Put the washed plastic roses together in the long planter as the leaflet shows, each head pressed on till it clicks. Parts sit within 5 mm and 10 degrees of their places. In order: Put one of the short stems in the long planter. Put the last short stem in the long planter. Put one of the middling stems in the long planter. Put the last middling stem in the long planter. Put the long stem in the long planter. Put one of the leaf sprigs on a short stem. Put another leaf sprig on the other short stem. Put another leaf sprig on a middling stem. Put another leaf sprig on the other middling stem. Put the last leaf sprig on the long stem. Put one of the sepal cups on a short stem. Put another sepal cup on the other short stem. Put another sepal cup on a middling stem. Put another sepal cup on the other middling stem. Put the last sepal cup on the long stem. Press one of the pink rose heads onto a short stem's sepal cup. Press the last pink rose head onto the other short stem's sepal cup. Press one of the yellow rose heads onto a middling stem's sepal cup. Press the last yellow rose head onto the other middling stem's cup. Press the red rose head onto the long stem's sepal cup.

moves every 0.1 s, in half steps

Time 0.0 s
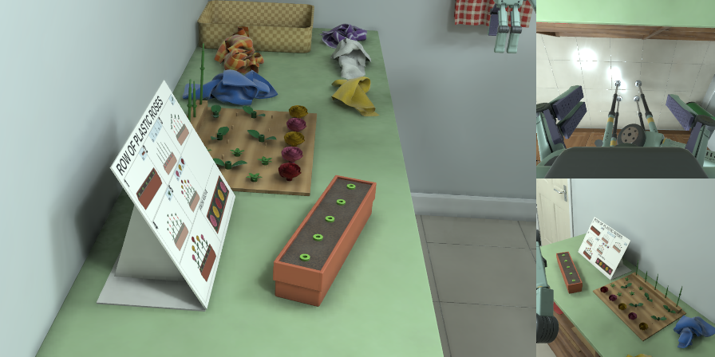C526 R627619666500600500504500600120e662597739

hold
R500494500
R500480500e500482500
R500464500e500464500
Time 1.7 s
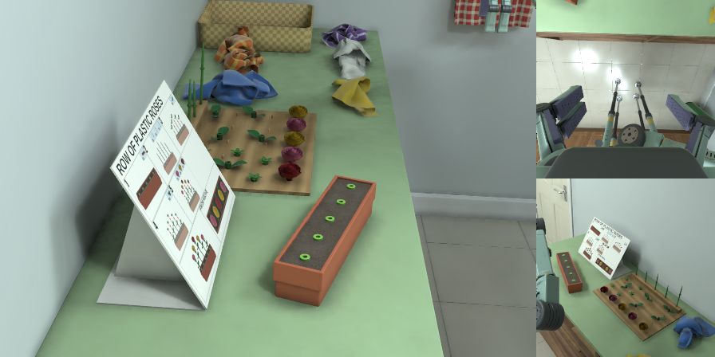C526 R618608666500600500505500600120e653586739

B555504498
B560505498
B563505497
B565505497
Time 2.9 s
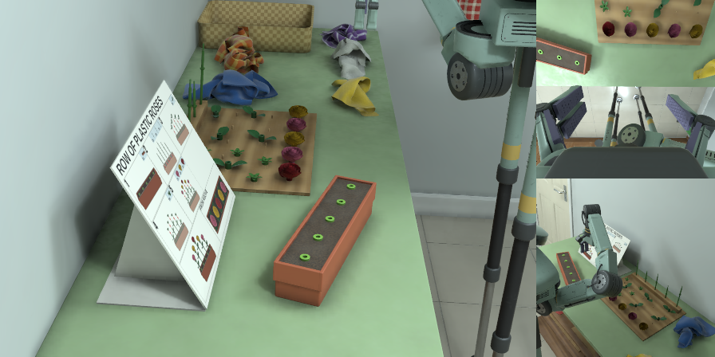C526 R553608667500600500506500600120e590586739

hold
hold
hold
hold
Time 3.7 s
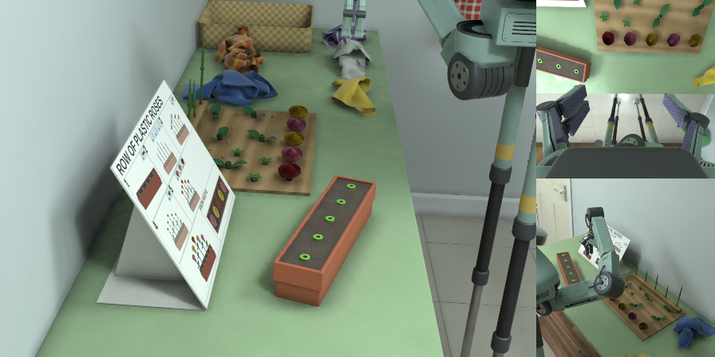C526 R544614668496600500507500600109e587590740

R416556511501500513460
R411558510502502514460
R409560511502502514460
R409560511500500515460
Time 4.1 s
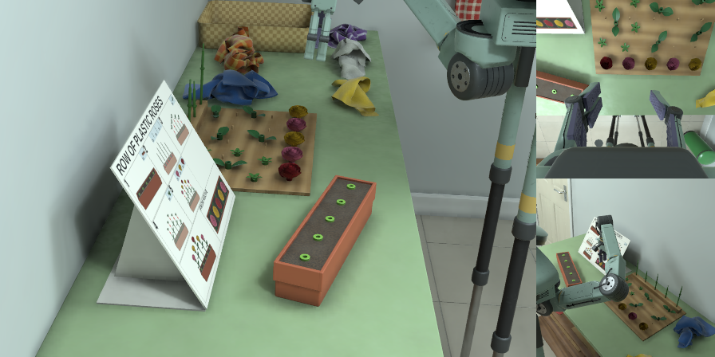C526 R526627671488599501508500600073e581595741

R409560511500500515460
R410558513502500514466e476526499
R410560513502500514500e475526497
R412558512500500515500e475530497
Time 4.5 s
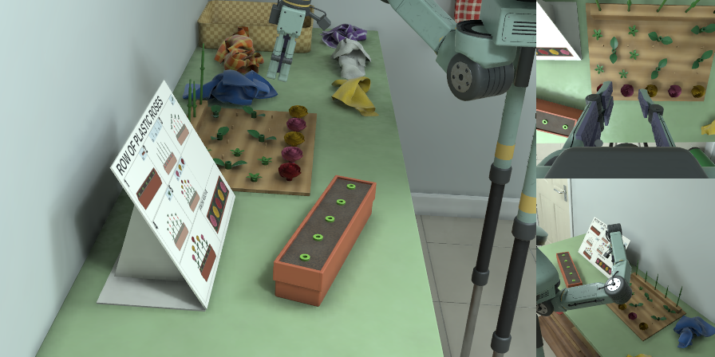C526 R506640673479598502507499600036e574602740

R411558510500500515500
R409558511500502515500
R411558510502502514500
R410558513502500514500
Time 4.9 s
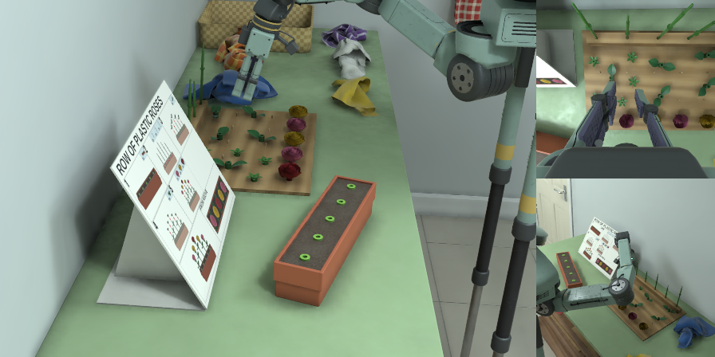C526 R487653676470595503508500600030e567609738

R410558513500500515500
R412558512500500515500
R422552510501500513500
R434542508502500510500
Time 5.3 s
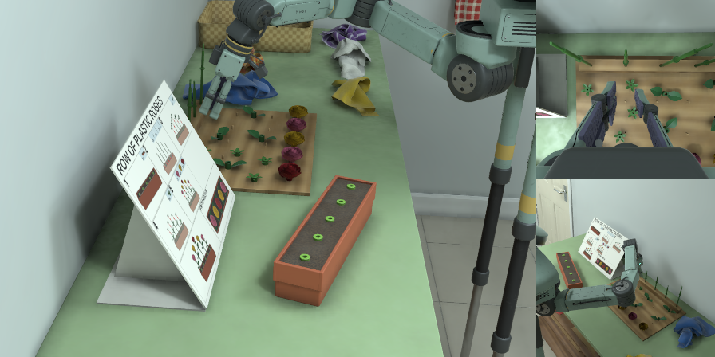C526 R469665679462592503508500600030e560617735

R455528506501500508500
R472518505500500506500
R486508502
hold
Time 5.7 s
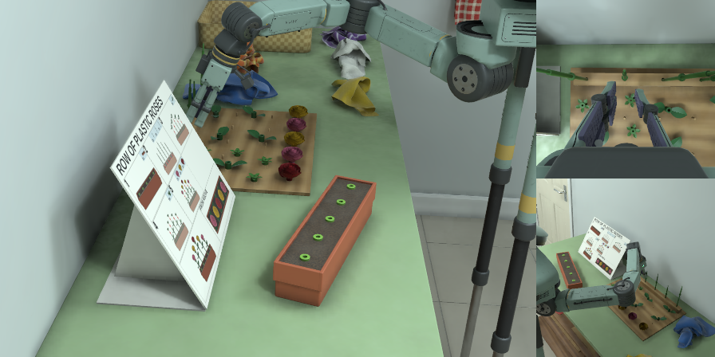C526 R462670679459591504508500600030e558620733

hold
hold
hold
R488506503
R477514503
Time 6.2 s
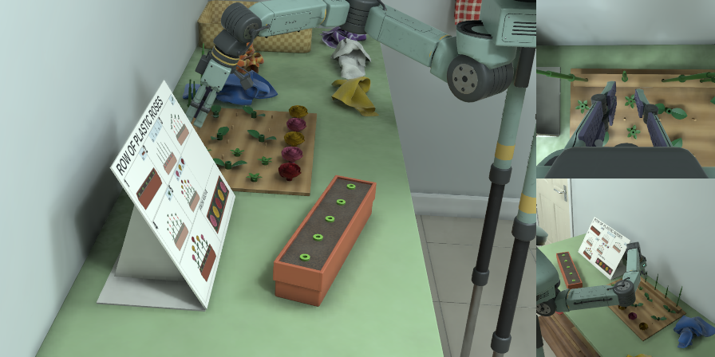C526 R461670680458591504508500600030e557620733

R466522501
R461526501
R464524502
R468520502
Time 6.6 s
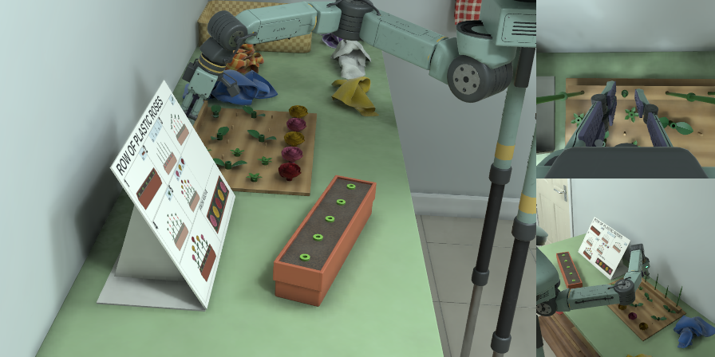C526 R453675680459591504508500600030e553624729

R477514501
R485510500
hold
hold
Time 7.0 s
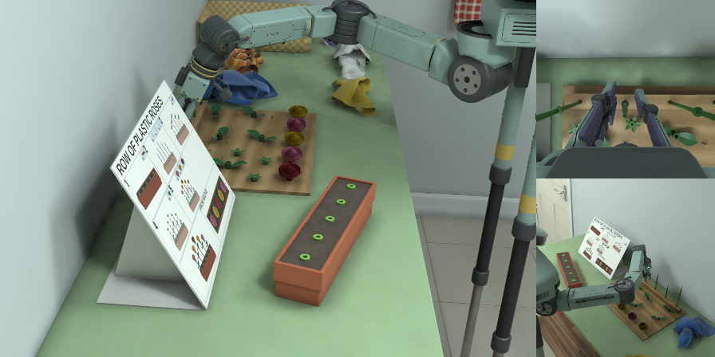C526 R449678680459591504508500600030e551625727

R500500500501500502470
hold
hold
hold
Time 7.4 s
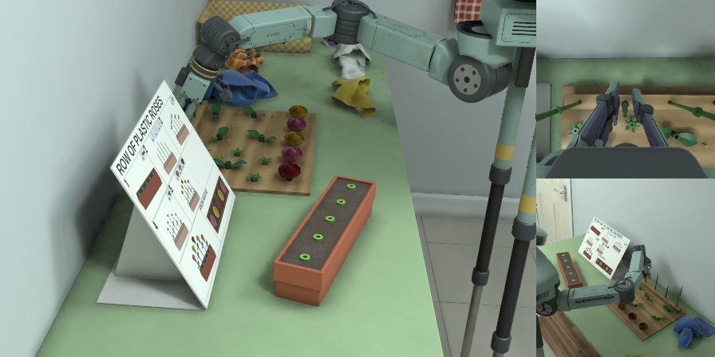C526 R449678680458591504508500600015e551625727

hold
hold
hold
hold
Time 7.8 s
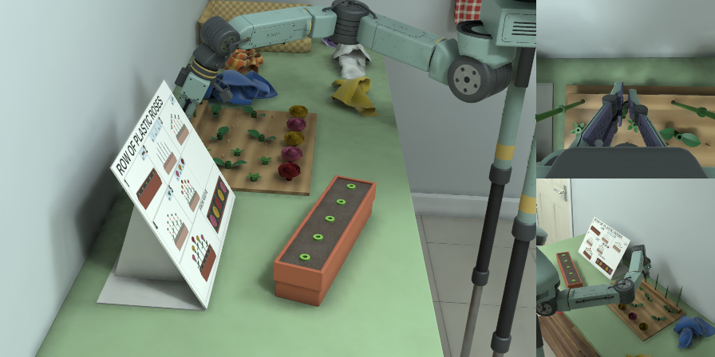C526 R449678679458591503508500600006e551625727

hold
hold
hold
hold
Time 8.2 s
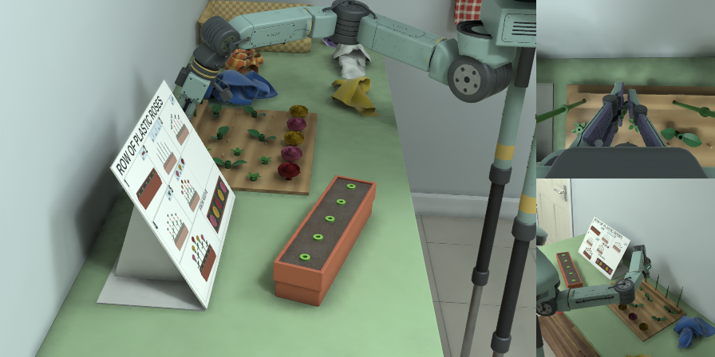C526 R449678679458591502508501600006e551625727

hold
R500476506
R500452506
R502436504502502499500
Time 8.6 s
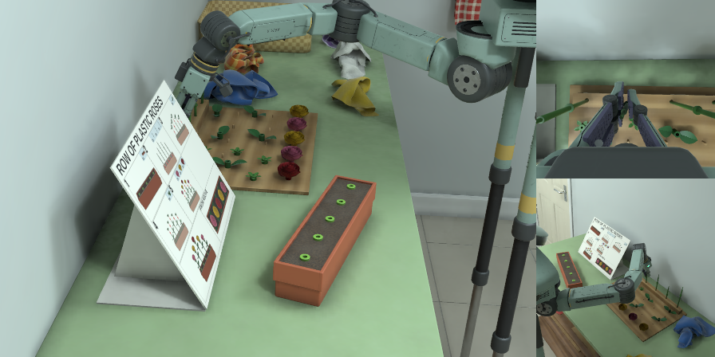C526 R449673680458591503508500600006e551623727

R506434498
R525432481500500500500
R547432466
R570456454501500502500
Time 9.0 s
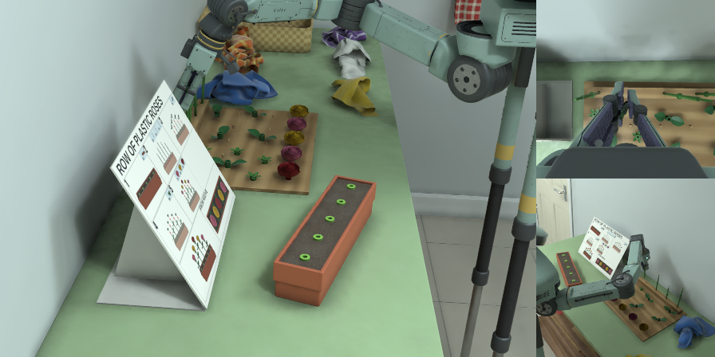C526 R455658676457590504509500600005e554615727

R583484444501500502500e524482521
R587498438
R590502435500500500500
R591502437498500501500
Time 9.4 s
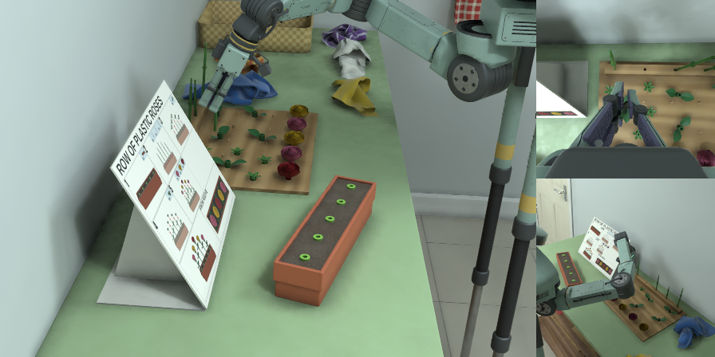C526 R473656663455589504509500600005e558610730

R593502436498500501500
R589502438500500500500
R588500436500500500500e495486487
R592500434500500500500e479514485
